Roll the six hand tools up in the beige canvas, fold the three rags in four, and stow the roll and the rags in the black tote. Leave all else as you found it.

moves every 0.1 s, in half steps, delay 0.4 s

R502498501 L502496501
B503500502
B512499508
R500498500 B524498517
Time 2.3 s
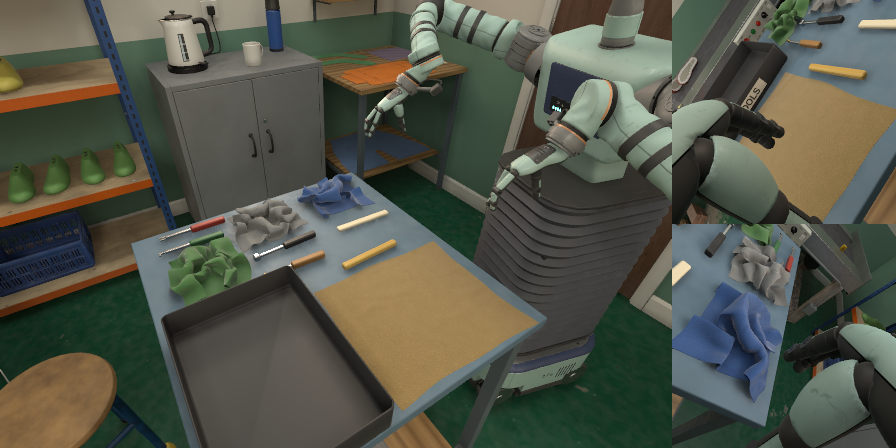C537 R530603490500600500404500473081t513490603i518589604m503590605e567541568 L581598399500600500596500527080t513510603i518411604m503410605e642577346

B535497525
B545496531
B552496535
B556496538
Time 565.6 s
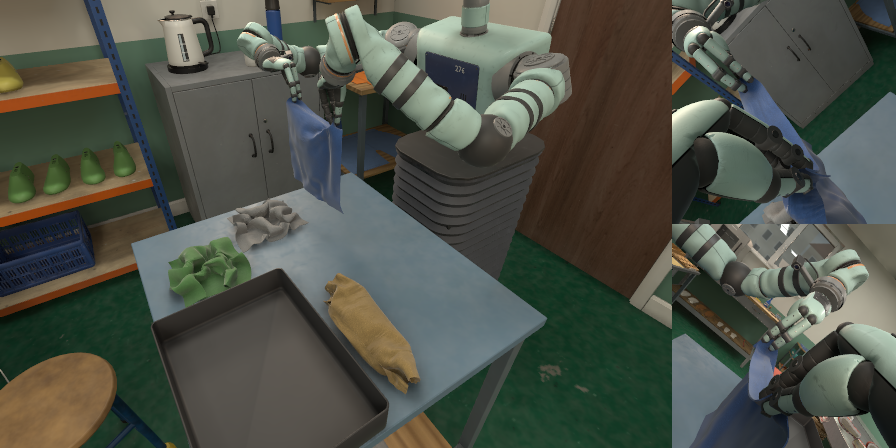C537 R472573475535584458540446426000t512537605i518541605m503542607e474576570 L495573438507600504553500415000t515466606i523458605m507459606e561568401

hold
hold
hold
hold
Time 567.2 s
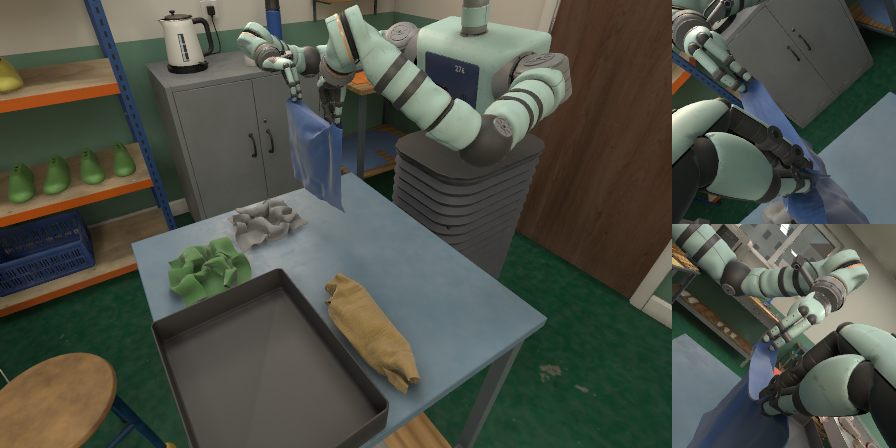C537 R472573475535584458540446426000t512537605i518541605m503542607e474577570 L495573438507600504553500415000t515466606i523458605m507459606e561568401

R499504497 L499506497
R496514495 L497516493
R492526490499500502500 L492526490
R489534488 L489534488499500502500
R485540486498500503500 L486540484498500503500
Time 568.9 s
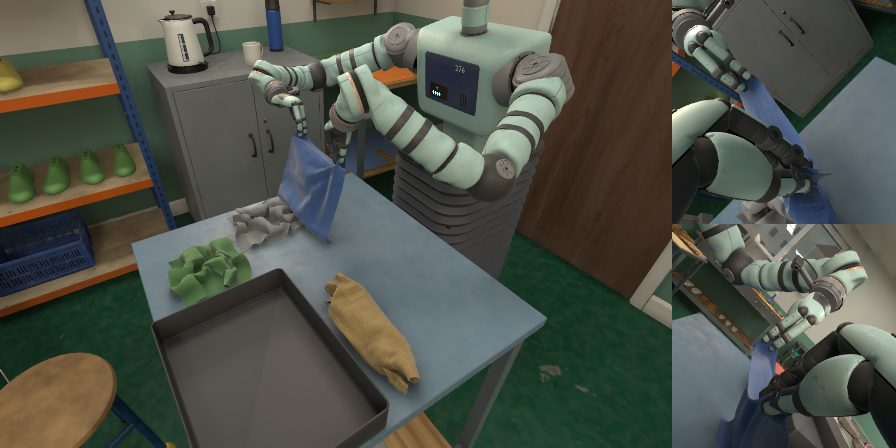C537 R475597475529584454543446428000t512537605i518541605m503542607e479590575 L498597438501600500553500415000t515466606i523458605m507459606e569588401

R536532522 L537534521
R536534522 L536534522e527538510
R537534521 L536534522
R537534521 L535532520
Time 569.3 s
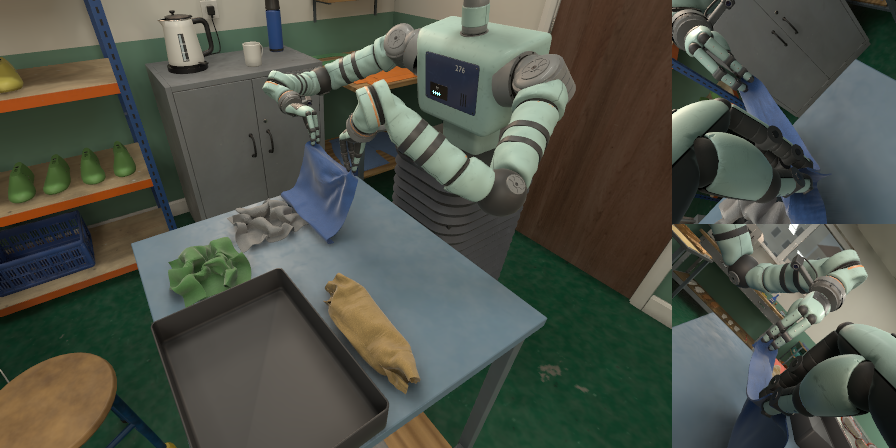C537 R483606481529584453544445429000t512537605i518541605m503542607e484597584 L506606444500600500553500415000t515466606i523458605m507459606e577597400

R536534522 L535532520
R534532521 L536534522
R534534521 L536534522
R537534521 L535534520e532534517
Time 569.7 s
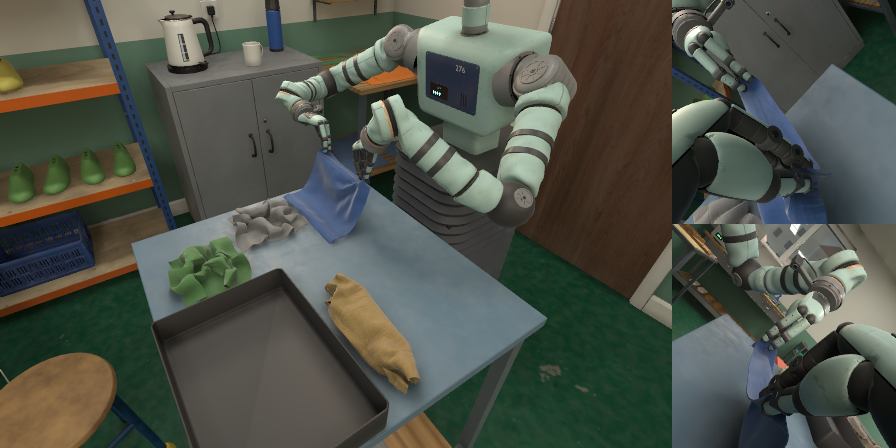C537 R490613485529584453544445429000t512537605i518541605m503542607e488600588 L513613448500600500553500415000t515466606i523458605m507459606e582603402

R537534521 L537534521e533536519
R537532523e521510523 L536532522
R537530523e523508524 L536530522
R536530522 L538530522
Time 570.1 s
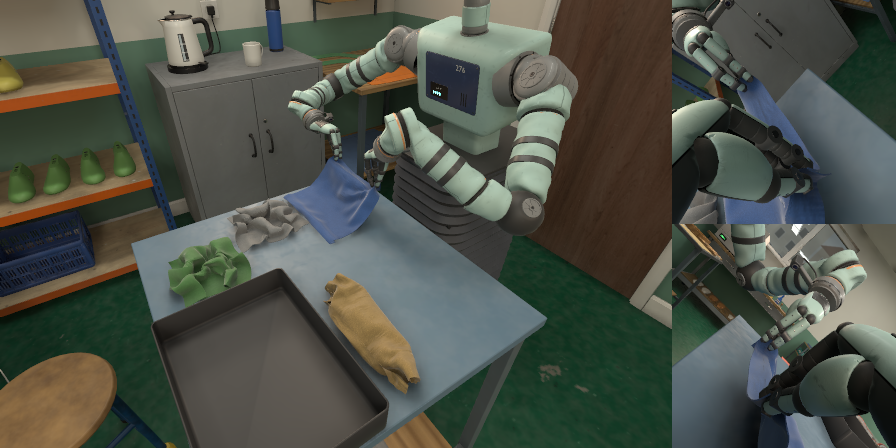C537 R497621490529584453544445429000t512537605i518541605m503542607e494604594 L521621453500600500553500415000t515466606i523458605m507459606e589609404

R537530523 L538530522
R537528521 L537528521
R532522517 L530524519
R522518514 L524518515
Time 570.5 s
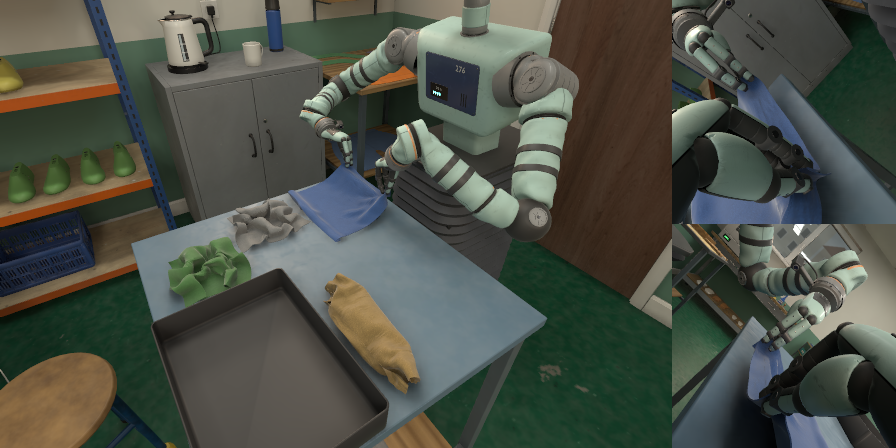C537 R505629494529584454544445429000t512537605i518541605m503542607e500607600 L528629457500600500553500415000t515466606i523458605m507459606e597616407

R515510510 L516512508
R508504505 L510504504
hold
L502498501
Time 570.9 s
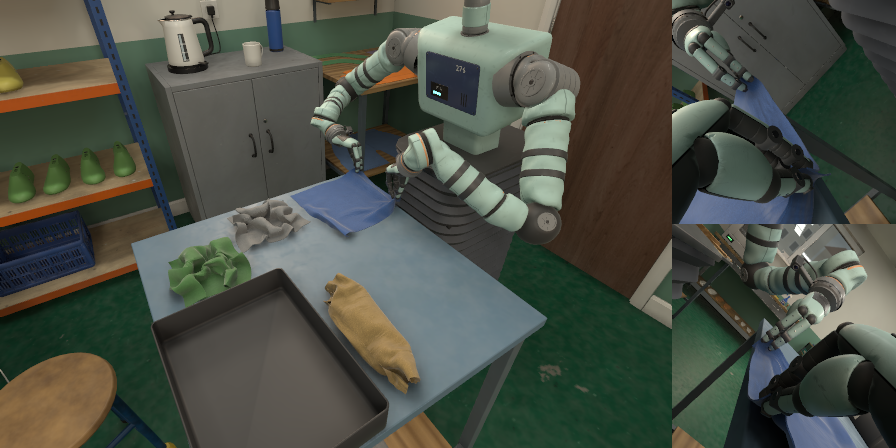C537 R513636499529584453544445429000t512537605i518541605m503542607e506610604 L536636462500600500553500415000t515466606i523458605m507459606e605621411

hold
Lt500476489i493511495
Rt503518493i498492496m501497497 L504498498t499487494i494504498m497501498
Rt501494500i500511501m500512499 L506498494t498508499i498490501m497486500
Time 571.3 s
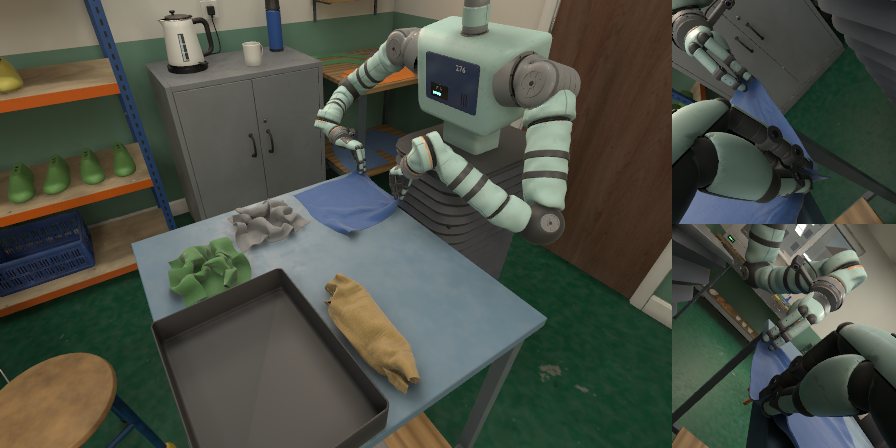C537 R514638500529584454544445429000t512537605i518541605m503542607e508610605 L538638463500600500553500415000t515466606i523458605m507459606e607622412

Rt501476500i501523501m500521499 L507498493t498522499i500480500m499475500e510504504
Rt502475500i500525500m501524499 L507498493t498525500i499476499m499474500
R501498506t500477498i500519498m501516499 L508498495t499518500i499483499m499484499
R498498511t500489499i499508499 L508498495t500508499m499494499
R497498512 L507498493t500502500i500498500
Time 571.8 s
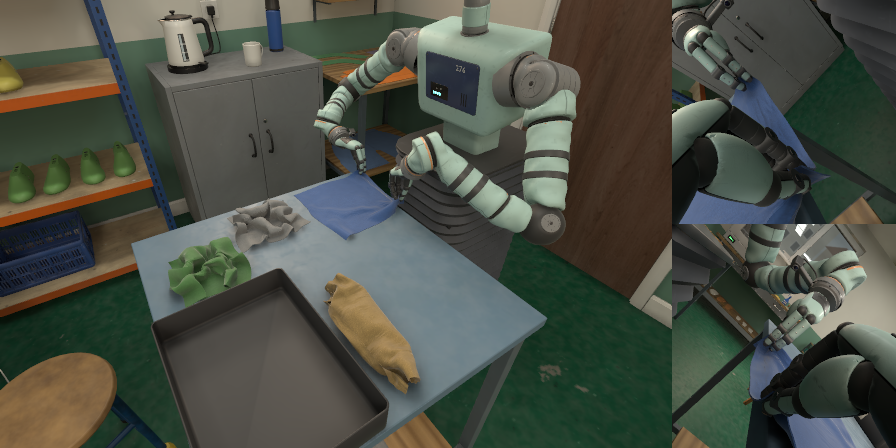C537 R514638500529584454544445429000t512537605i517544606m503546606e508610605 L538638463500600500553500415000t514466605i518454606m504456605e608622411

R497498512 L507498493
R495500511 L506498494
R495500511 L506498494
R498498511 L507498493
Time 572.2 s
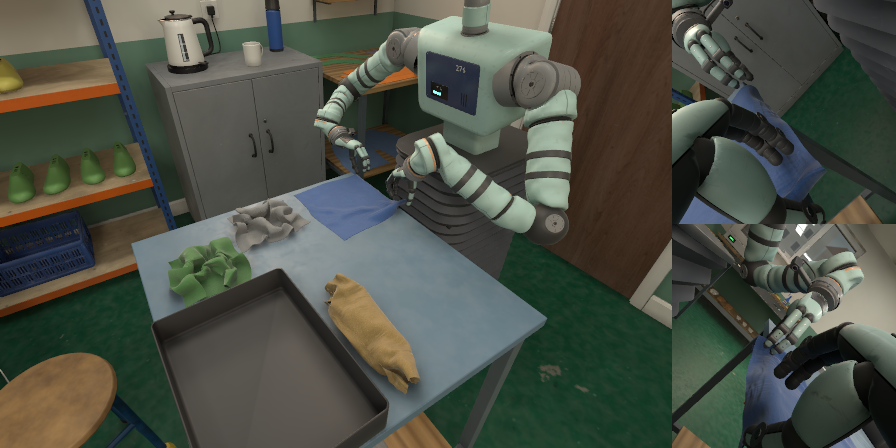C537 R514638501529584454544445429045t513511604i518569605m504569605e508610606 L539638461500600500553500415045t512490605i518431605m503431605e610622412

R498498511 L508498495
hold
R501498503 L503498499
hold
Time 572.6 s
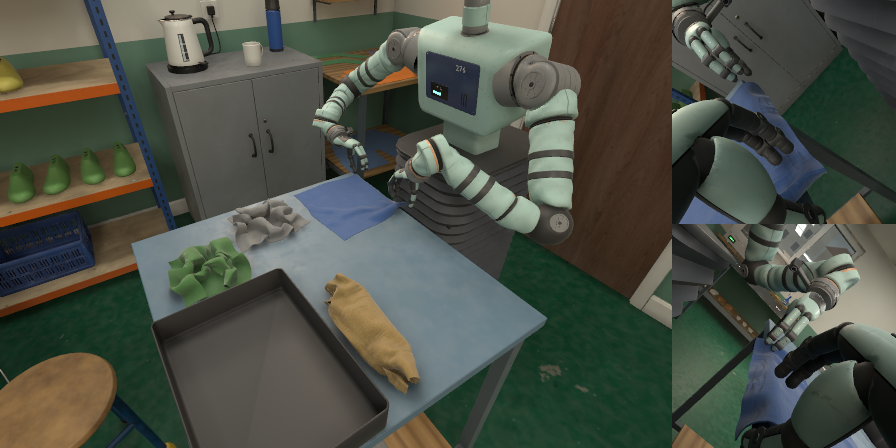C537 R513638504529584454544445429047t513510605i517569605m504569605e509609608 L540638460500600500553500415046t512490605i518431605m503431605e611622411

hold
hold
hold
R501488503502500501500 L502490497
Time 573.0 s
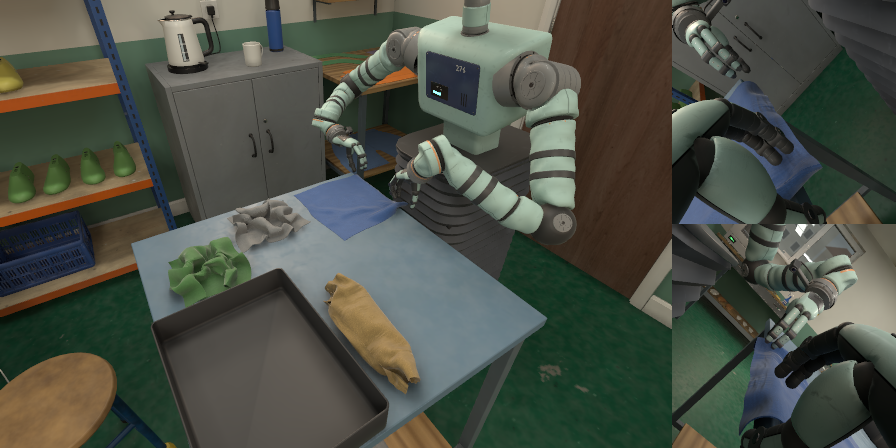C537 R512638505529584454544445429047t513510605i517569605m504569605e510608609 L541638459500600500553500415046t512490605i518431605m503431605e612622411

R499478506503500502500 L503480495
R495468508505502503500 L504470493
R491460511507504504500 L504460490
R491456511507506504500 L502456485500496500500
R489458510510512504500 L501458484500492500500e491480480
R487470501511518502500 L497470486500484500500
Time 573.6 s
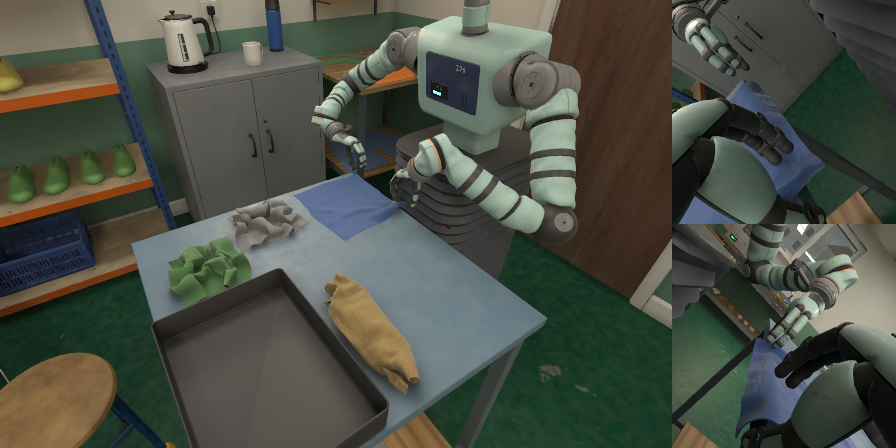C537 R512636506528585455544447428047t513510605i517569605m504569605e509606610 L541636458500600500553500415046t512490605i518431605m503431605e612620409

R489484491512524500500 L491484487502476501500
R488492485513528499500 L489494488502470501500
R489496484511530497500 L488498490500468500500
R489498484510530499500 L488498490499470502500
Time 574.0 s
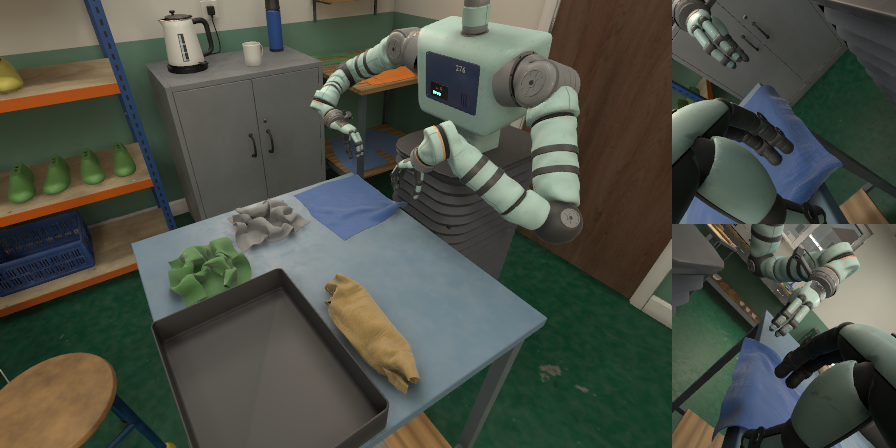C537 R509628508523588459542453422047t513510605i517569605m504569605e505597613 L541628455500600500555500417046t512490605i518431605m503431605e610615404

R489498484510530499500 L488498490499470502500
R491496485511530497500 L488498490500468500500e501510510
R491498485511530497500 L489498491500468500500e498512511
R489498484510530499500 L489498491500470500500e497510508
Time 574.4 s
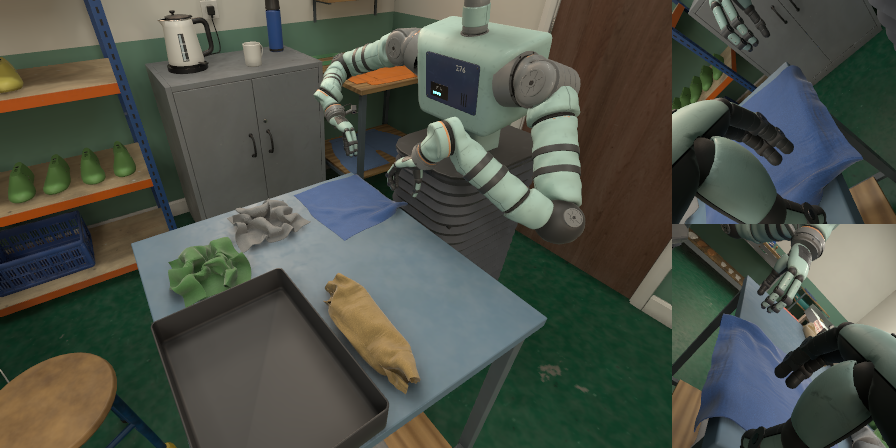C537 R506626506516592463524460411047t513510605i517569605m504569605e501591613 L539626453500600500572500430046t512490605i518431605m503431605e611615404

R487498483510530499500 L489498488499470502500
R488496481511530497500 L486498489499468502500
R490496482511530497500 L488500490500468500500
R489496484512530500500 L488498490500470500500
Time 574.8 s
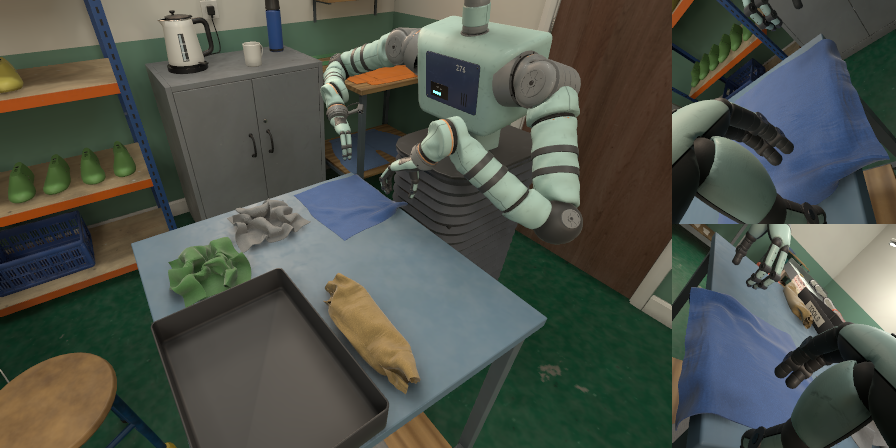C537 R503626502510594468503468405047t513510605i517569605m504569605e499592611 L536626450500600500586500450046t512490605i518431605m503431605e611616405

R489498484513530499500 L488498490499470502500
R489498484511530497500 L488498490499470502500
R489498484510530499500 L488498490500468500500e484510514
R489498484510530499500 L488498490500468500500e482512514
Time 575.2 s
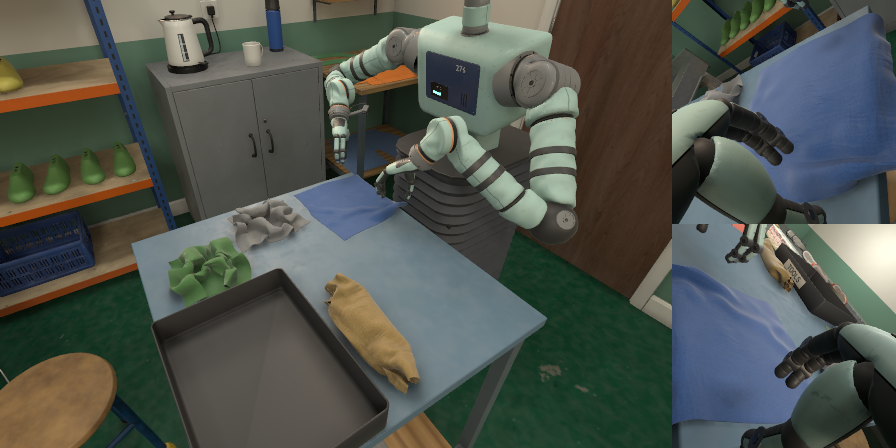C537 R500626498504597475481476405047t513510605i517569605m504569605e498600604 L532627448500600500596500472046t512490605i518431605m503431605e609617406

R489498484511530497500 L489498491500470500500
R488498481513530499500 L489498491500470500500
R488496481513530499500 L489498488499468502500
R489496484510528499500 L488498490499470502500
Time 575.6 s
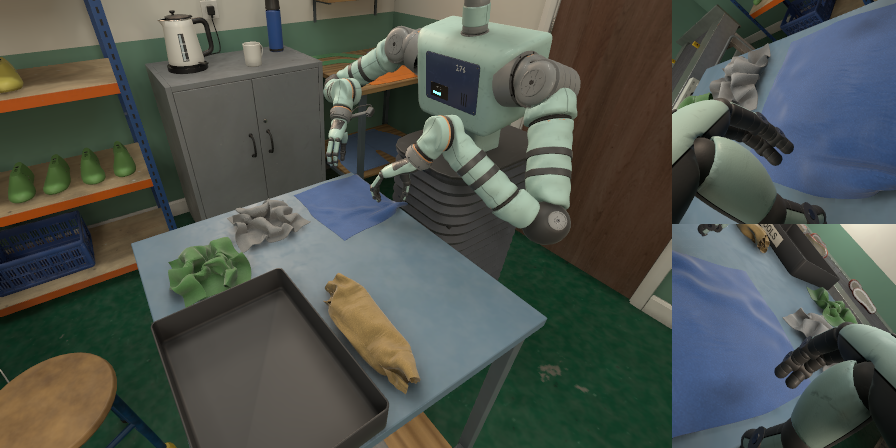C537 R496627494500599483456485411047t513510605i517569605m504569605e495607592 L529627445500600500600500499046t512490605i518431605m503431605e605619409

R490496486509526501500 L489498491500474500500
R493498489509524501500 L492496495500478500500
R495498490507518500500 L493496496499480502500
R495496492506512499500 L495498497499486502500
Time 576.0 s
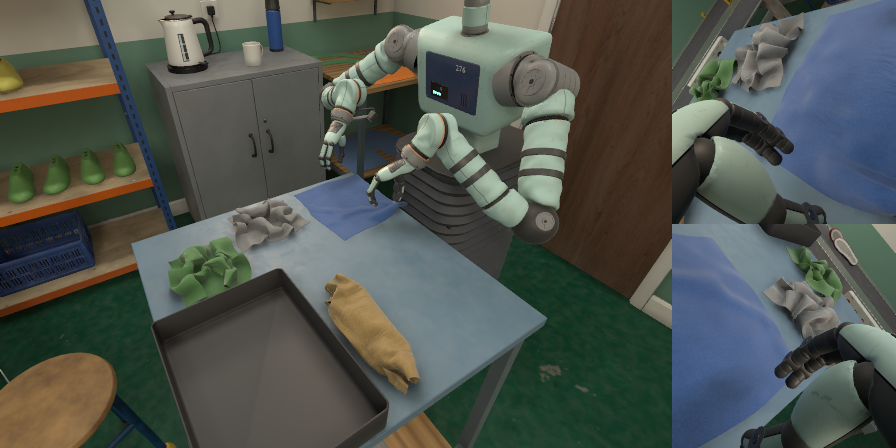C537 R493627491499600491439493421047t513510605i517569605m504569605e492609582 L526627443499600500598501519046t512490605i518431605m503431605e602620411

R498496496503508499500 L497498498500492500500
hold
R502498501500502500500
hold
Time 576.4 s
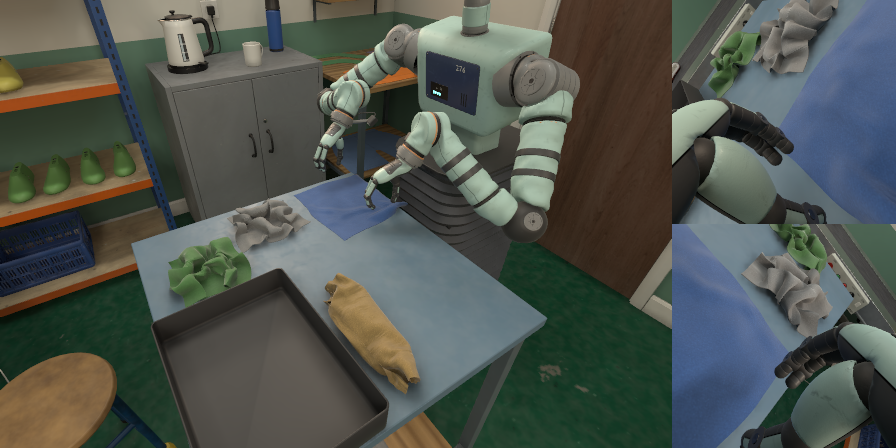C537 R491627488499600498426498433047t513510605i517569605m504569605e490610572 L524627441499600500593501537046t512490605i518431605m503431605e598622413

hold
R503504499 L501506503500496500500
R505514496500502500500 L499514506500492500500
R507524493 L498524511499490502500
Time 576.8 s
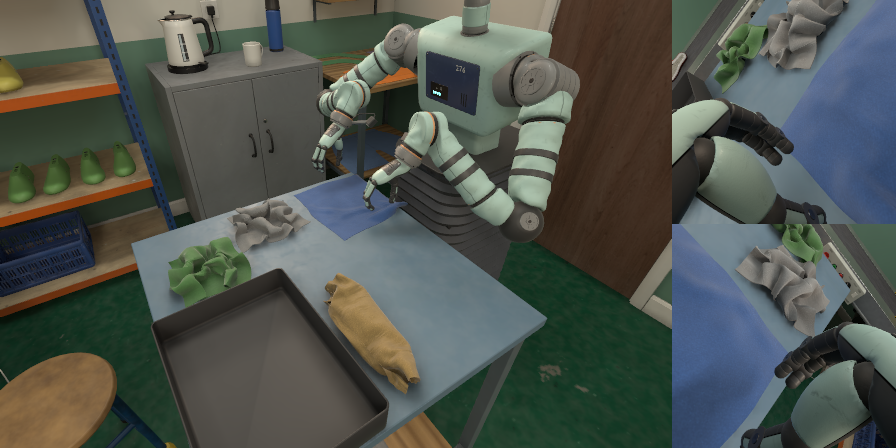C537 R491627488499600499423499436047t513510605i517569605m504569605e490610570 L523627441499600500592501540046t512490605i518431605m503431605e597622414

R506528490500504500500 L495530511499488502500
R506528490 L495528511500488500500
R506524494500502500500 L498524511500490500500
R504516498 L499518506
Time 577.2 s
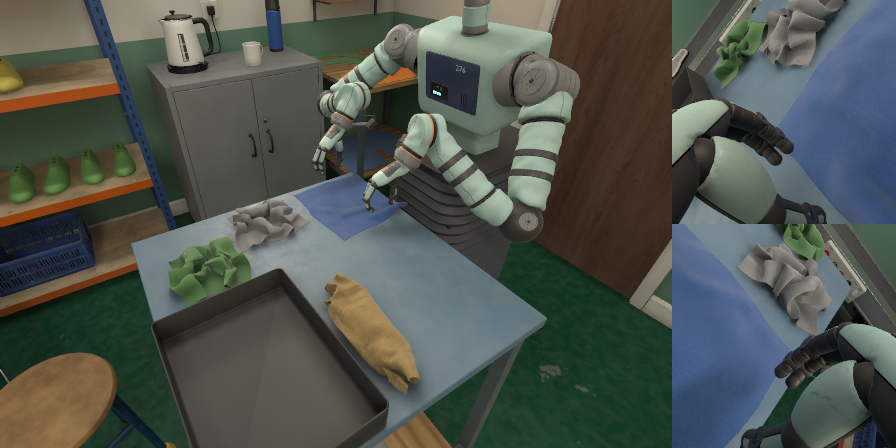C537 R491629487499600499423499436047t513510605i517569605m504569605e490611570 L523629441499600500590501543046t512490605i518431605m503431605e597623415

R503510499 L501512503
R503510499 L502508501
R503510499 L502508501500498500500
R503508499 L502510501
